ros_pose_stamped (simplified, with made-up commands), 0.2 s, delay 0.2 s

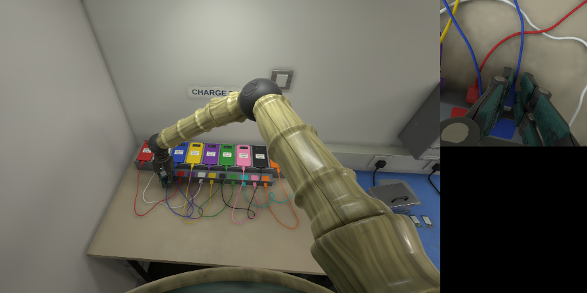R 769 112 840, -11 2 -99, 27 96 -1, 14. Base. Camera 130 -16 1675, 70 -14 -70, -19 -98 0
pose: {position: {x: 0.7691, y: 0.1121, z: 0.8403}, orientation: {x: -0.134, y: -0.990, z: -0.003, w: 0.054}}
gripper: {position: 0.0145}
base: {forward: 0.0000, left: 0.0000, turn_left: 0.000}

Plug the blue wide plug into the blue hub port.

pose: {position: {x: 0.7786, y: 0.1091, z: 0.8400}, orientation: {x: -0.134, y: -0.990, z: -0.003, w: 0.054}}
gripper: {position: 0.0077}
